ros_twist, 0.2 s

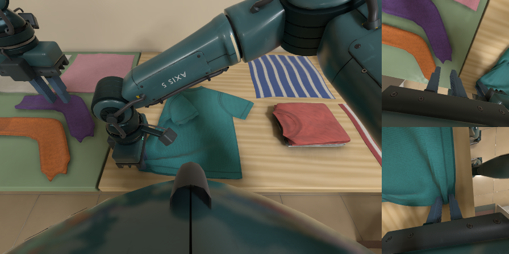R 319 124 15, 0 0 -100, -100 -1 0, 17. L 417 308 142, -1 1 -100, 2 -100 -1, 23. Base. Head 0 52. Camera 104 0 427, 62 0 -79, 0 -100 0

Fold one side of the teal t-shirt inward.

right_twist: {linear: {x: -0.014, y: -0.001, z: 0.002}, angular: {x: 0.00, y: -0.04, z: 0.00}}
right_gripper: {position: 0.023}
left_twist: {linear: {x: 0.000, y: 0.000, z: 0.000}, angular: {x: 0.00, y: 0.00, z: 0.00}}
left_gripper: {position: 0.023}
cmd_vel: {linear: {x: 0.000, y: 0.000}, angular: {z: 0.00}}
head: {pan: 0.00, tilt: 0.00}
